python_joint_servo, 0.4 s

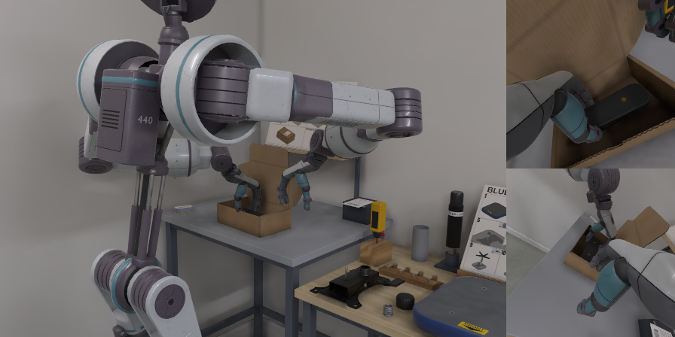R joints 92 23 -105 89 102 -39 -31, 639 122 138, 0 -1 -100, 4 100 -1, 90, tips 21 3 154, 30 113 155, 6 113 154. L joints 30 56 -35 104 36 -55 35, 648 370 56, 1 0 -100, -100 5 -1, 52, tips 21 -14 153, 30 -86 154, 5 -87 154. Torso joints 556. Base. Camera -736 -1053 637, 69 69 -21, 71 -70 0
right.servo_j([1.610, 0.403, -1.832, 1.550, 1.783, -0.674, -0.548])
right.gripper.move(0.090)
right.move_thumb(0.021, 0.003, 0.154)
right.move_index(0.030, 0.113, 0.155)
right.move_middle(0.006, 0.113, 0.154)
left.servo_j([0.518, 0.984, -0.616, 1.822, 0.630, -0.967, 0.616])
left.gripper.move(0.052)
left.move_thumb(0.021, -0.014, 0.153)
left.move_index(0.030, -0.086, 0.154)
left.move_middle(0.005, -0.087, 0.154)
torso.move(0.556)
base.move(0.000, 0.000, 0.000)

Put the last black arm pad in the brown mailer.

right.servo_j([1.609, 0.403, -1.832, 1.549, 1.783, -0.674, -0.549])
right.move_thumb(0.022, 0.003, 0.154)
right.move_index(0.030, 0.113, 0.154)
left.servo_j([0.504, 0.972, -0.619, 1.802, 0.613, -0.942, 0.616])
left.gripper.move(0.037)
left.move_thumb(0.024, -0.049, 0.147)
left.move_index(0.029, -0.063, 0.147)
left.move_middle(0.006, -0.076, 0.151)
